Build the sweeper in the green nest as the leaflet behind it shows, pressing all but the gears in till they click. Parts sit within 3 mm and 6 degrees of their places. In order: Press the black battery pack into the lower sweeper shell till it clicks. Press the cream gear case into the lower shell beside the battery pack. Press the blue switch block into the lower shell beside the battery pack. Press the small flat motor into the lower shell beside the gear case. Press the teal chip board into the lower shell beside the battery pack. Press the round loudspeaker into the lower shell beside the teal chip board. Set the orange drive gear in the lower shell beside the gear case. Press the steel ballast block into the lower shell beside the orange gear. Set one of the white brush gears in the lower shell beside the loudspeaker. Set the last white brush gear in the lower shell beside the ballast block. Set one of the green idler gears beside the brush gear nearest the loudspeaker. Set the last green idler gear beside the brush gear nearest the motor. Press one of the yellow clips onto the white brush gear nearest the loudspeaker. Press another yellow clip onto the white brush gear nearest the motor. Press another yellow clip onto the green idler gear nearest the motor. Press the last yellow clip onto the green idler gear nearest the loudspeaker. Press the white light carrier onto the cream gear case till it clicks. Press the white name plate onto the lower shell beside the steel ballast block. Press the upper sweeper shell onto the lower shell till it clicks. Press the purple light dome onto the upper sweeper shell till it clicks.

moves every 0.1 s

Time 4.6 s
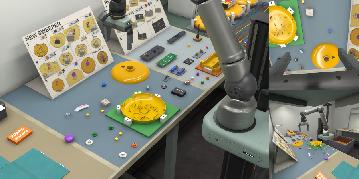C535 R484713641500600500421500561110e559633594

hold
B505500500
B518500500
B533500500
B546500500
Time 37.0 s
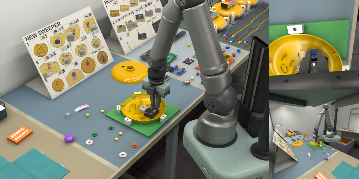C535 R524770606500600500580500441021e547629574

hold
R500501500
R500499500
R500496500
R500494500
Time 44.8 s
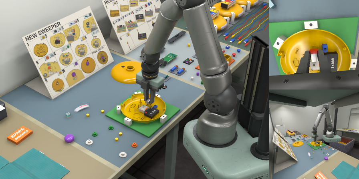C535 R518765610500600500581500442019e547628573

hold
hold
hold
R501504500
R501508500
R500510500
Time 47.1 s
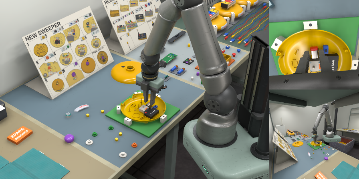C535 R518766610501600500581500442022e546629574

R500500500500500500478
hold
hold
hold
R500501499
R499503498
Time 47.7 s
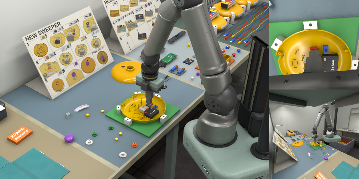C535 R518766610501600500581500441000e546629574

R499505498
R499507499
R500509500
R500511500
R499512500
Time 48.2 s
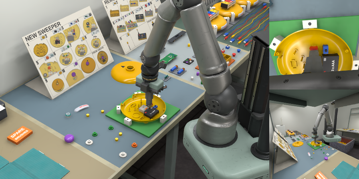C535 R518767609500600500581500441000e545630575

hold
R499511500
R499508500
R499505500
R499502500
R499501500
R500501500
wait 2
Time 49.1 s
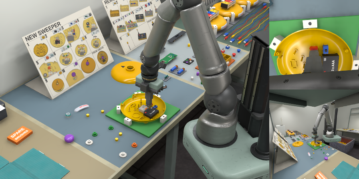C535 R518767609500600500581500441000e545630574

R500495500500500501516
R501488502
R505483513500500500500
R510483526
R515489538500501500500
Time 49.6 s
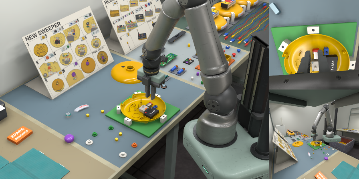C535 R520761615500600500581500442016e550628573

R518497544
R519501548500501500500
R519500548500502500500
R519500547
R519501547e503511528
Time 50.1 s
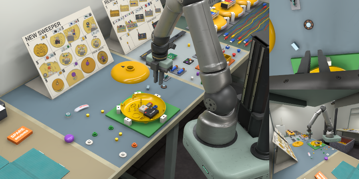C535 R528760638500600500580500439016e549632586

R519501548500501499500e504513529
R519500547e503514528
R517502543501501500500
R515505538
R510508525500501500500
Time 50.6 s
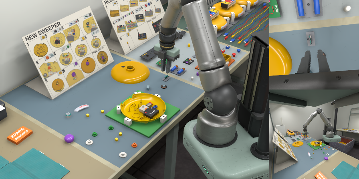C535 R539761665500600500579500438016e551640601

R505508513
R502505505
R500502501
hold
hold
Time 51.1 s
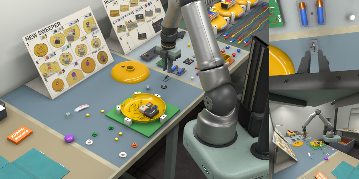C535 R540763669500600499578500438016e551642604

R500504500
R500509500501499500500
R499514499
R499517499500499500500
R500515500
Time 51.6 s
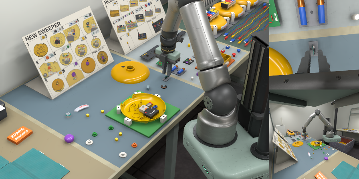C535 R540768669500600500579500438016e549645607

R500511500
R500506500
hold
hold
hold
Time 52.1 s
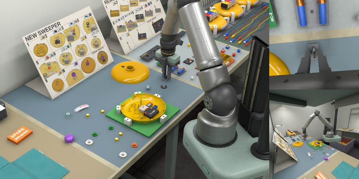C535 R540772669500600500579500439016e549646609

R500500500500500500484
hold
hold
hold
R500496500
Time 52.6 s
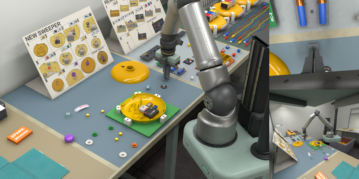C535 R540772669500600500579500439002e549646609

R500490500
R499481496
R496471490
R491472477500499500500
R486485462
